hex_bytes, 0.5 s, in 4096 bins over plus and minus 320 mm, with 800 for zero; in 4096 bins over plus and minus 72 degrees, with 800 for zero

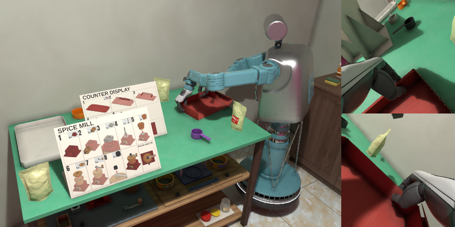R 229 900 1847, -21 96 21, -67 -29 68, 0, tips 19 45 121, 18 60 125, 1 57 128. L 90 911 1668, 13 98 12, 75 -18 63, 2, tips 14 -28 124, 19 -44 123, 4 -45 125. Base. Camera 936, 1 49 87, 100 -2 0

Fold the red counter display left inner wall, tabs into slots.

6FA7DC5F891F84E5E19EF7EB77C8168178568018128607F37FF802804800800800FFF800800800800800800800800800800800800
